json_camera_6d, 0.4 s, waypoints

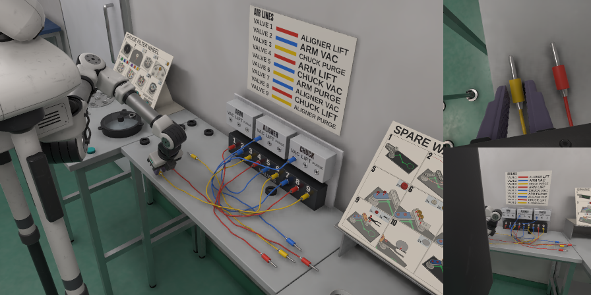R -221 81 1503, -31 51 80, 78 -34 52, 20. Camera 917, -1 -83 -55
{"arm": {"position": [-0.221, 0.081, 1.503], "rotation": [-0.541, -0.787, 0.295, 0.782, -0.342, 0.522], "gripper": 0.020}}

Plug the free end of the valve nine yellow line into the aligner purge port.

{"arm": {"position": [-0.221, 0.086, 1.506], "rotation": [-0.542, -0.787, 0.295, 0.782, -0.343, 0.521], "gripper": 0.000}}
